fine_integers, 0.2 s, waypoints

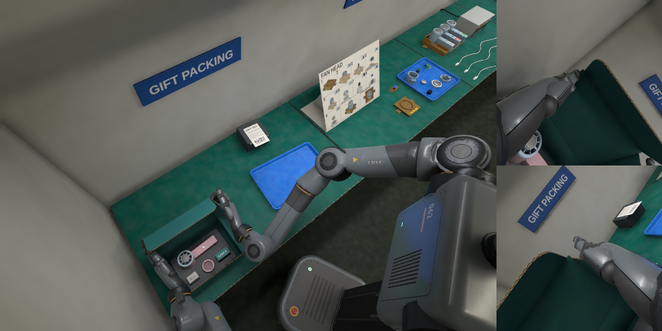R 638 46 992, 94 32 -6, 31 -94 -12, 0, tips 66 95 79, 27 81 105, 6 85 111, -16 82 106. L 664 188 988, 26 -96 -8, -95 -27 16, 29, tips 59 -103 74, 33 -143 96, 6 -153 102, -22 -146 96. Base. Camera 383 272 1838, 21 -45 -87, -89 -46 2
63771,4551,99235,-20758,-2161,-19171,0,6603,9535,7927,2728,8144,10479,560,8456,11109,-1604,8185,10578,66407,18839,98828,15201,-9834,12500,2872,5901,-10259,7422,3334,-14289,9639,560,-15272,10167,-2203,-14561,9561,0,0,0

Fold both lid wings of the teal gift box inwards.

63989,5013,99035,-20610,-2096,-19141,0,6403,9835,7727,3028,11844,11279,560,11556,12010,-1704,9785,11378,66460,18586,98671,15109,-9837,12394,2716,5529,-10443,7446,3293,-14207,9685,560,-15204,10209,-2200,-14330,9853,-17,0,-1
